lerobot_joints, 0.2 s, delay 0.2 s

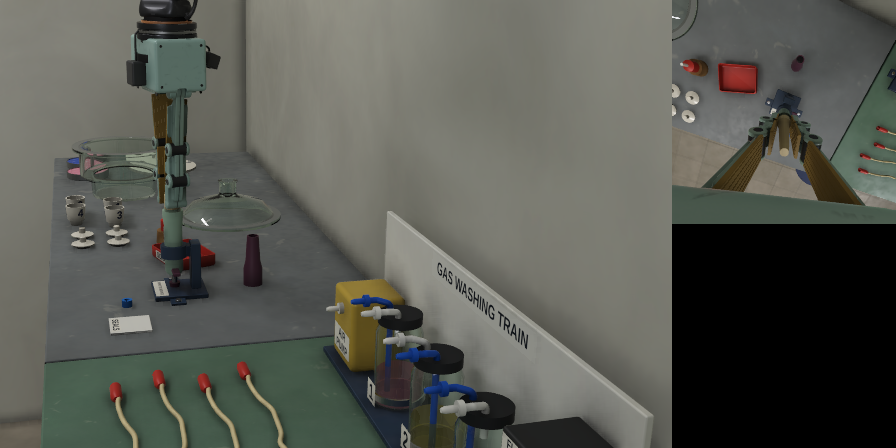R joints 41 41 113 0 26 -145, 560 -466 172, 0 0 -100, -97 -23 0, 23. Torso joints 226. Camera -845 -320 526, 92 -27 -28, -28 -96 2
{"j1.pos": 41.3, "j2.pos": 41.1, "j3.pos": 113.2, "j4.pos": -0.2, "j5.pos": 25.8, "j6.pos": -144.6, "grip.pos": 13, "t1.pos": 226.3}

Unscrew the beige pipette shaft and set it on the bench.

{"j1.pos": 41.5, "j2.pos": 40.9, "j3.pos": 113.1, "j4.pos": 0.7, "j5.pos": 26.0, "j6.pos": -170.4, "grip.pos": 0, "t1.pos": 226.4}
